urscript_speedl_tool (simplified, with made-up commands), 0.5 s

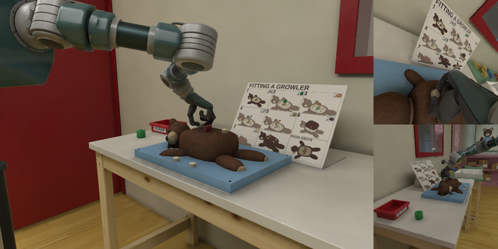R 52 226 1045, 1 100 -1, 99 0 16, 6, tips 18 32 106, 18 63 109, 6 43 68, -10 40 60, -21 40 55. Base. Camera 308, 0 20 98, 100 2 0

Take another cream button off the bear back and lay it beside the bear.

speedl(in_tool([0.000, 0.000, -0.030, 0.00, 0.00, 0.00]), a=5)
rq_move(255)
set_thumb([0.000, 0.000, 0.000])
set_index([0.000, 0.000, 0.000])
set_middle([0.000, 0.000, -0.007])
set_ring([0.000, 0.002, -0.004])
set_little([-0.001, 0.000, -0.004])
set_base([0.000, 0.000, 0.000])
